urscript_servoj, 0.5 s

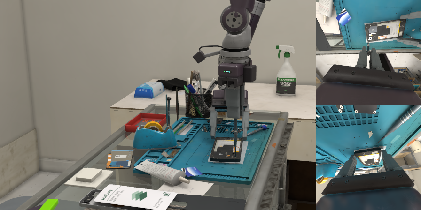R joints -20 43 58 60 76 37 -148, 401 75 27, -8 59 -80, -99 -15 0, 74. L joints 5 18 37 112 1 14 163, 356 214 133, 0 0 -100, -19 -98 1, 14. Torso joints 923. Base. Camera 121 1414 486, 33 -91 -26, -94 -33 -3
servoj([-0.3498, 0.7444, 1.0055, 1.0482, 1.3179, 0.6507, -2.5751]) # right
rq_move(53) # right
servoj([0.0858, 0.3080, 0.6382, 1.9520, 0.0172, 0.2456, 2.8481]) # left
rq_move(218) # left
set_torso([0.923])
set_base([0.000, 0.000, 0.0000])

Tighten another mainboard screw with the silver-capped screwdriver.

servoj([-0.3502, 0.7459, 1.0042, 1.0475, 1.3170, 0.6503, -2.5731]) # right
rq_move(71) # right
servoj([0.0826, 0.3182, 0.6428, 1.9459, 0.0183, 0.2374, 2.8492]) # left
rq_move(255) # left
